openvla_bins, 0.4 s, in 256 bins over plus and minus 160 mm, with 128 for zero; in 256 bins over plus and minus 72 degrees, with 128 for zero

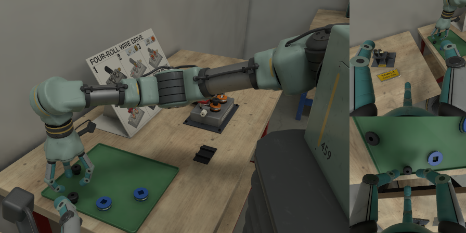R -264 163 792, -1 86 51, 45 46 -76, 42, tips 0 -29 146, 25 14 147, -25 14 146. L -176 168 341, -67 11 74, 46 -72 52, 142, tips 0 82 147, 71 -41 147, -71 -41 147. Base. Camera 624, 0 -86 -51

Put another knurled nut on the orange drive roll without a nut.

129 130 129 128 128 128 75 128 128 128 128 128 128 128 128 128 128 128 128 128 128 128 255 128 128 128 128 128 128 128 128 128 128 128 128
